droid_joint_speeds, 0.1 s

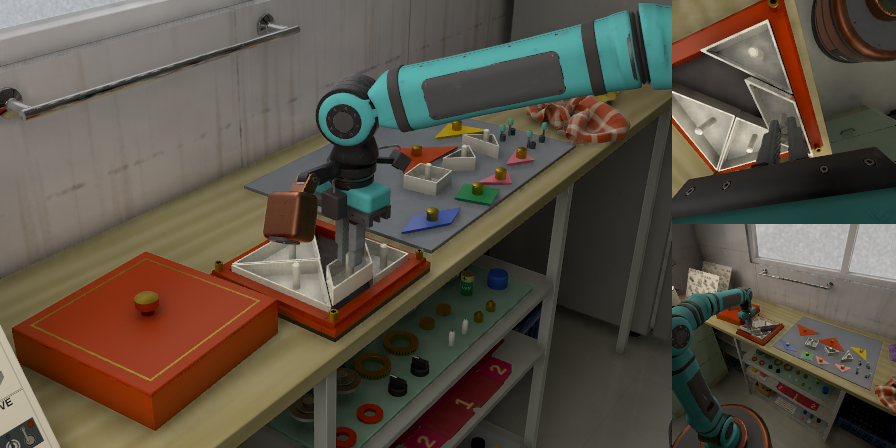R joints -19 -2 110 0 72 -62, 591 180 883, 0 0 -100, -99 16 0, 11. Base. Camera -25 1103 1507, 51 -73 -46, -82 -57 1

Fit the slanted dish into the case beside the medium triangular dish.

[0.00, 0.01, 0.05, 0.00, -0.06, 0.00, 1.00, 0.000, 0.000, 0.00]
